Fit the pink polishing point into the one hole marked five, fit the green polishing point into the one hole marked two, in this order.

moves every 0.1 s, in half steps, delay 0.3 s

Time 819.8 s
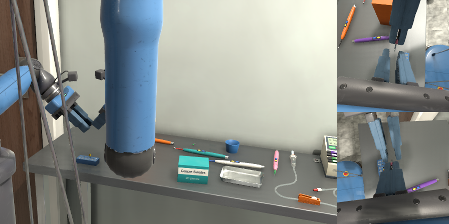C519 R452605518443574536526475593003e485581420 L445609521571571500474525407016e381581446

R495528494481502475500 L430482513516486505500
R496530495481502472500 L425480514516486505500
R496532495481502472500 L431482515516486505500
R496532495482502473500 L440484513516486505500
R498532497484502472500 L459490509514490505500
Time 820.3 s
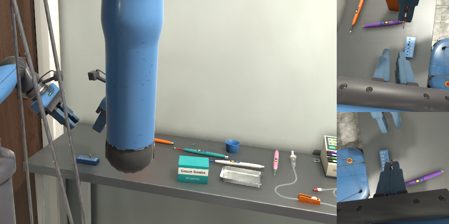C519 R452608517457587526523483596003e484580425 L432607525567573515482535408016e380580439

R499530496483504471500 L478496504510494503500
R499526496481504472500 L491498502
R498524497483502475500
R499520498487502480500
R500516500492502486500
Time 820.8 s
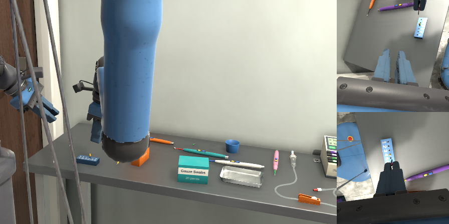C519 R451617515484598510523493597003e481579434 L418604527562572531490547412016e381579431

R500508500
hold
R500498500500500500500
hold
R500500500
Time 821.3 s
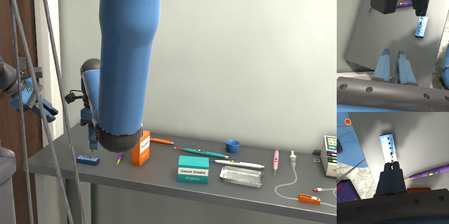C519 R451622515500600500524500597003e477577441 L418604528562572531490547412016e381579431

R500504500
R500506500
R500510500
R500512500
R500512500
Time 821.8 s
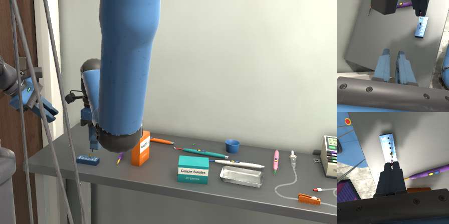C519 R451623515500600500524500597003e477577441 L418604528562572531490547412016e381579431

R500512500
R502510499
R503508498
R503506498
R502506499
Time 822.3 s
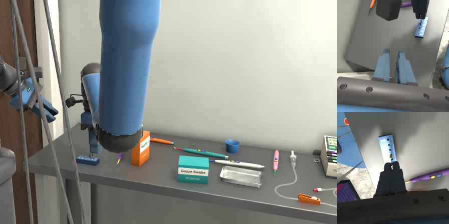C519 R451626515500600500524500597003e477578440 L418604528562572531490547412016e381579431

R502504499
R500504500
hold
hold
hold
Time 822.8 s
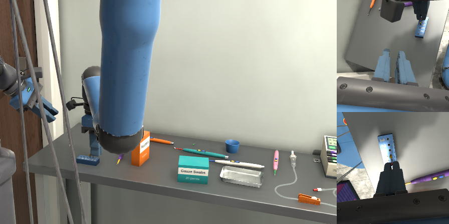C519 R452628515500600500524500597003e478578440 L418604527562572531490547412016e381579431

R500500500
R500502500
R500506500
R499510498
R499508498
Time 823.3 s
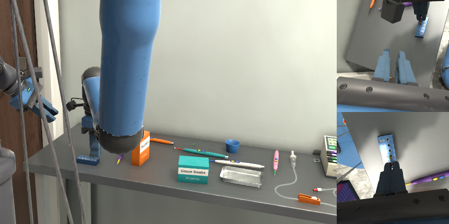C519 R452628515500600500524500597003e478578440 L418604527562572531490547412016e381579431

R500504500
hold
hold
R500502500500500500515
R500502500500500500510
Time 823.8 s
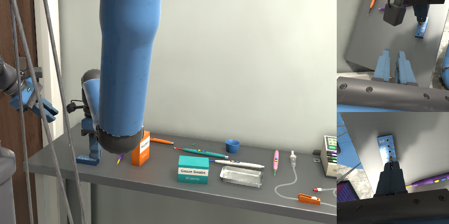C519 R452630515500600500524500597003e478578439 L418604527562572531490547412016e381579431

hold
hold
hold
hold
hold
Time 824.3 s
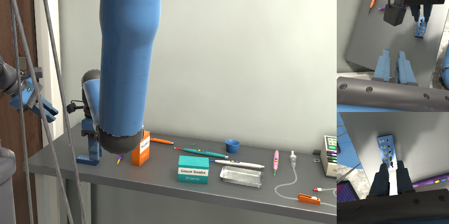C519 R452630515500600500524500597018e478578439 L418604527562572531490547412016e381579431

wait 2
R500488500
R500474500500498500500
R500450500504494499500
R500428500507490500500
R502420499510484497500
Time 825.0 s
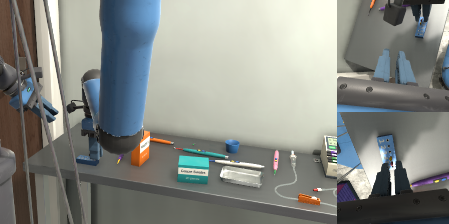C519 R452629515500600500524500597013e478578439 L418604528562572531490547412016e381579431

R507424502516476495503
R522444513518474494500
R541468524517474492500
R565486536517472492500
R583496547514472492500
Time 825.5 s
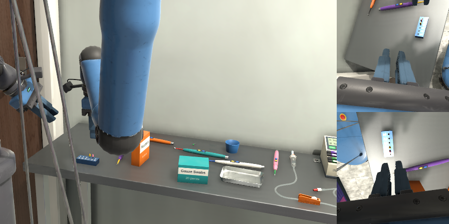C519 R452611515501600510511490599013e478578438 L418604528562572531490547412016e381579431

R592500551513474490500
R592498551513476490500
R592498551510474490500
R592498551507474490500
R592498551504474489500
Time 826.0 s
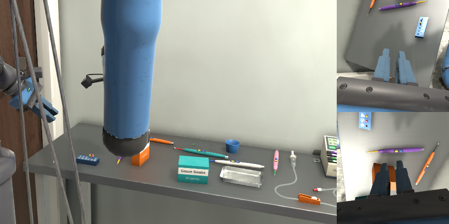C519 R471606526504597524484476596016e481578438 L418604527562572531490547412016e381579431

R592498551502476489500
R590498552500476490500
R591498554499474488500
R592498551496474488500
R590498549493476490500
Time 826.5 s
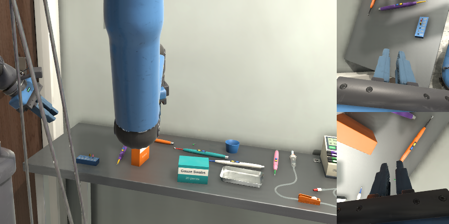C519 R496606540505595531459474587016e487576446 L418604527562572531490547412016e381579431

R589498551491476492500
R585502549491474492500
R566520538488474491500
R545540523486476491500
R521560511487476492500
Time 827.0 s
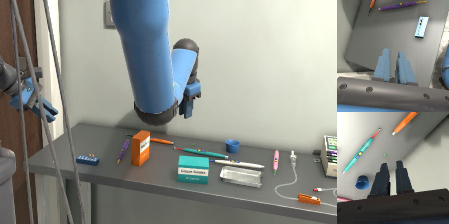C519 R522606554507596527436483575016e497568463 L418604527562572531490547412016e381579431

R505570504488476494500
R500556500489480496500
R498534501492486496500
R498514501
hold
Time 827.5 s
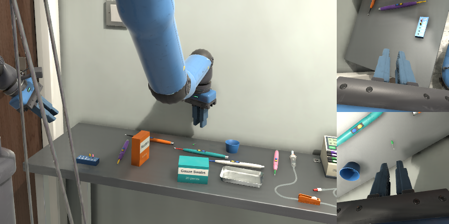C519 R533619560508598516419496559016e503559474 L418604528562572531490547412016e381579431

hold
hold
hold
R494514502500504500500
R492528506500506500500
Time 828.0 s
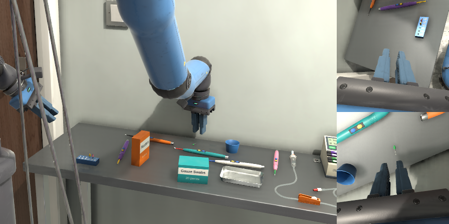C519 R533623560508599513416500554016e504557476 L418604528562572531490547412016e381579431

R492540506500506500500
R495544504500504500500
R498534501
R500518500
R500510500
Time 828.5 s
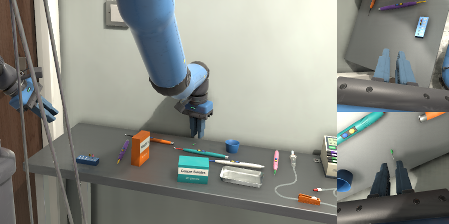C519 R531629561509599513418500557016e503555478 L418604528562572531490547412016e381579431

hold
R500502500500502500500
hold
hold
R499502498500500500484
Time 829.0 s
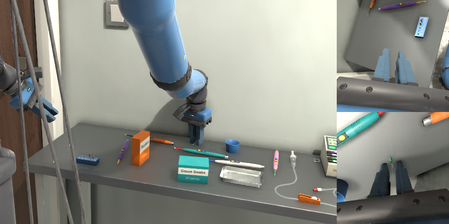C519 R531634561509599513418500557016e504553481 L418604527562572531490547412016e381579431

hold
hold
hold
hold
hold
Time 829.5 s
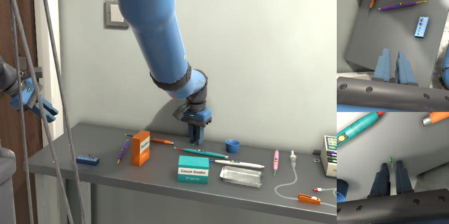C519 R531634561509599513418500558016e504553480 L418604527562572531490547412016e381579431

hold
hold
R500492500 L506498498498500501500
R500478500 L516498495494502502500
R500450500502504503500 L537496489490506503500
R502428499504510509500 L555492483486510505500
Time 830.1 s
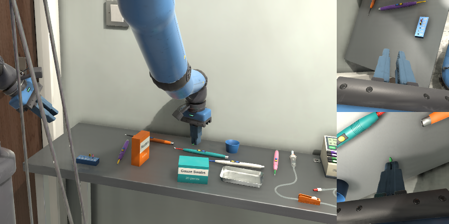C519 R531634561509599513418500558001e504553480 L418604527562572531490547412016e381579431

R500420497505518516500 L569490478486512505500
R495424496505524524500 L575490476485510504500
R476444488507528525500 L571490478484510502500
R455468477505528526500 L561490481485510504500
R429484463503526528500 L540494487488508501500
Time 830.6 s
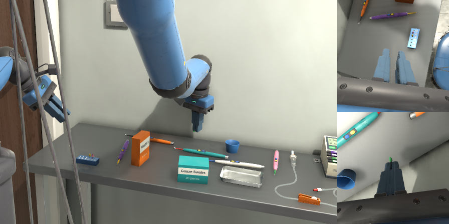C519 R531620561504599515423493564001e504557476 L430602524561577520483538409016e379580437

R413492455503526528500 L520496493493506500500
R406494449502528526500 L506498495
R404494447501528527500
R404496450500526530500
R405496451500524530500
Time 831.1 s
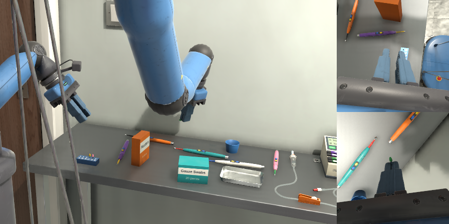C519 R517611554484596522447473580001e501566465 L444601520560580506475526407016e381581446

R407496450497524530500
R406496449496526531500
R404496450496524531500
R406496449495522529500 L500498500
R407494450493522530500
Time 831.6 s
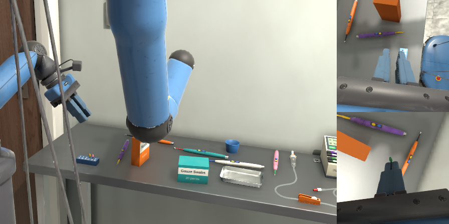C519 R491609539466590528477463590001e492575447 L444601519560580506474526407016e381581446

R408494452493522530500
R415496454493522530500
R426496458493520530500
R449496473494514525500
R474498485495508516500
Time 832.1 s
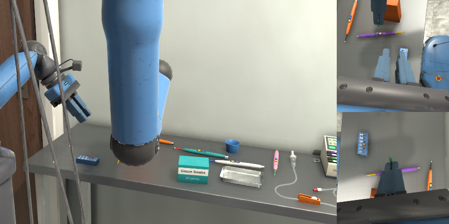C519 R464608526449579533508466594001e486580429 L444600519560580506474526407016e381581446

R491500494498504507500
R497500500500502503500
hold
hold
L502502499
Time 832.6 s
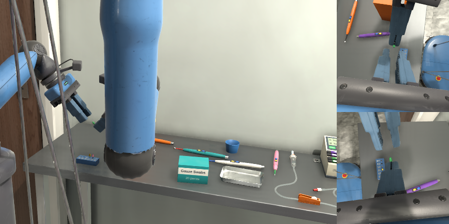C519 R452607519440571536526474593001e485581419 L444600519560580506474526407016e381581446

L503504500
L508510501
L513516500
L513518500498500501500
L511516502
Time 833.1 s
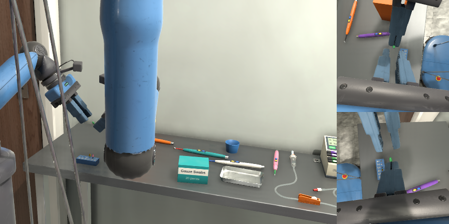C519 R452608519439571537526474593001e485581419 L444601520560580506474526407016e381581446

L510512503
L506506501
hold
hold
L500500500500500500484
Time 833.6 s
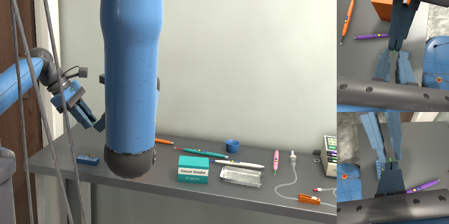C519 R452608519439571537526474593001e485581419 L448606520559580505474525407016e381581447

hold
hold
hold
hold
hold
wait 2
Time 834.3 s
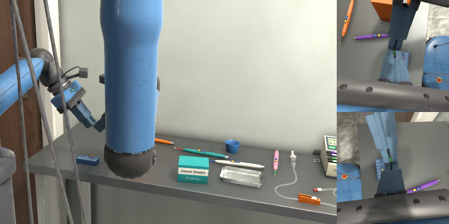C519 R452608519439571537526474593001e485581419 L448606520559580505474525407003e381581447

R502500499500500500515
hold
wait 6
R504506502 L494492499
R510512500 L489486498
R516512498500502497500 L488490497499500506500
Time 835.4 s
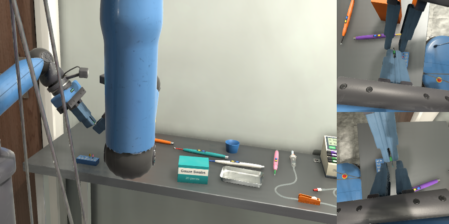C519 R453608519439571537526474593016e485581419 L448606520559580505474525407003e381581447

R525508496504504495500 L488496497497498512500
R542496489508510491500 L488512497494496522500
R558486481510514487500 L489530496496496531500
R569482475512514486500 L488540494495496534500
R572480473512514486500 L486542495494494535500
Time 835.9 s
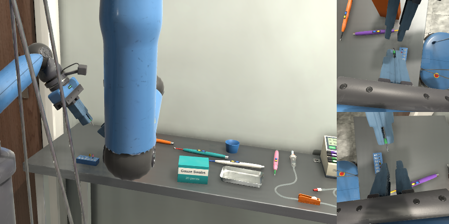C519 R458610518442571539528472592016e485581417 L445604520554584505474522406003e381581448

R569480475512514486500 L485542496494494535500
R560484480510512487500 L486538498495494534500
R540490487508510491500 L489534498495494534500
R521494494507508492500 L493528498497494532500
R509498498 L498522497498496527500
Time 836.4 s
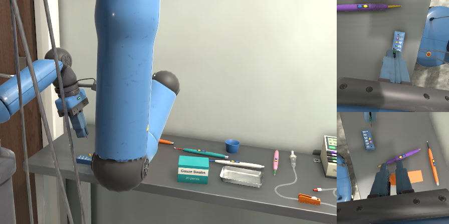C519 R476605512458573554535458584016e482580405 L441615518524597502473508404003e385580453

L500516500498498517500
L500510500499498508500
hold
hold
hold
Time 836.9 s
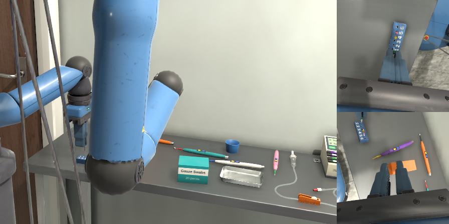C519 R481604510464572559537453580016e480579401 L440622518500600500476500403003e390580458

L500502500
L500506500
L500510500
L498512501
L498512501
L500512500
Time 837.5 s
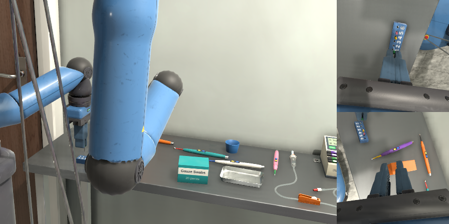C519 R481604510464572559536453580016e480579401 L440623518500600500477500403003e390580458

L499510498
L497506500
L497506500
L497506500
L497504500
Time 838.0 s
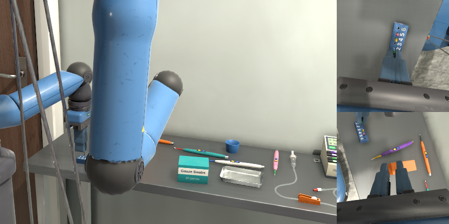C519 R481604510464572559536453580016e480579401 L440626518500600500477500403003e390580457

L500504500
hold
hold
hold
L500502500
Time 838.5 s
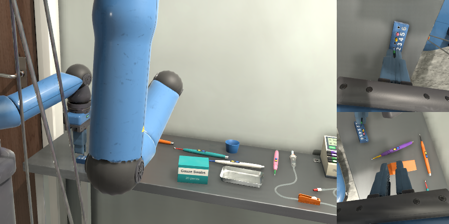C519 R481604510464572559536453580016e480579401 L439628518500600500477500403003e389580457

L500504500
L500506500
L500508500
L499506498
L499504498
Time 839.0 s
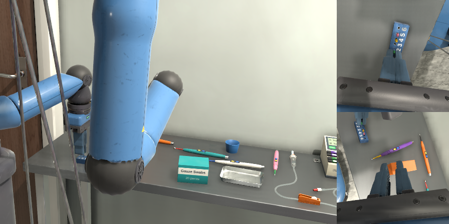C519 R481604510464572559536453580016e480579401 L439628518500600500477500403003e389580457

L500502500
hold
hold
L500502500
hold
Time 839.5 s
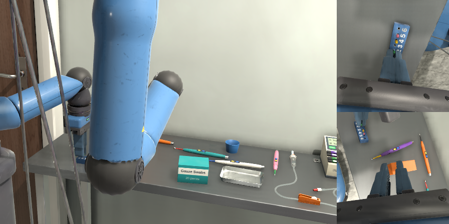C519 R481604510464572559536453580016e480579401 L439630518500600500477500403003e389580457

hold
L500504500500500500514
L500504500500500500510
hold
hold
hold
L500500500
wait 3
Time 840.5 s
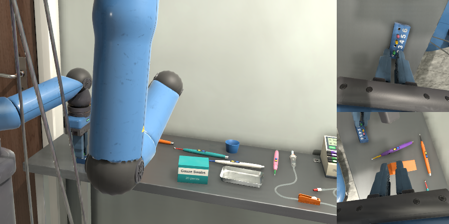C519 R481604510464572559537453580016e480579401 L439630518500600500477500403013e389580457

L500488500
L500478500502500499500
L499468498505500496500
L495464496510500493500
L488466497515500486500
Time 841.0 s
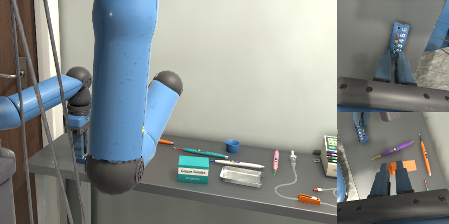C519 R481604510464572559537453580016e480579401 L439629518500600500477500403013e389580457

R499498498500500500529 L480470493521500481532
L474470489525500481500
L472466489525500481500
L472464489525500481500
L472464489524500479500
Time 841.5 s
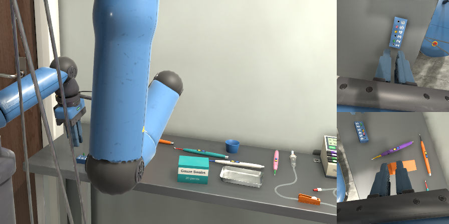C519 R481604510463572559537453580016e480579401 L436620517512598514478516404013e383581449

L473466491524500479500
L478470491525500481500
L485480494519500485500
L492490496513500490500
hold
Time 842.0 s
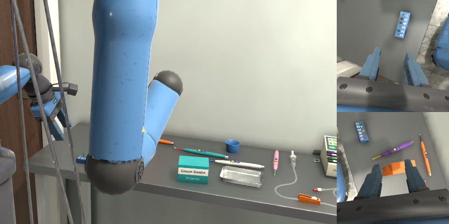C519 R481604510463572559537453580045e480579401 L428610514530588537483543411045e369578429

hold
hold
hold
hold
hold
